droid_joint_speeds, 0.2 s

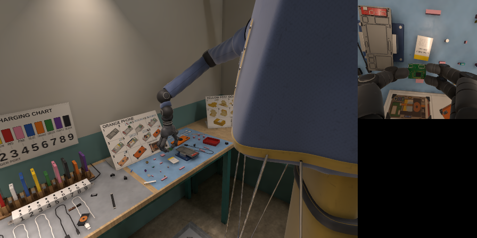R joints 73 61 -108 110 -62 -18 74, 586 -404 66, 0 0 -100, 48 88 1, 34, tips 0 -29 159, 15 27 160, -15 27 160. Torso joints 919. Base. Camera 155 648 676, 30 -89 -33, -95 -30 -5

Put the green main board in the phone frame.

[-0.08, 0.43, 0.01, 0.09, 0.12, 0.00, -0.38, 0.87, 0.000, 0.000, 0.000, 0.000, 0.000, 0.000, 0.000, 0.000, 0.000, -0.001, 0.000, 0.000, 0.00]
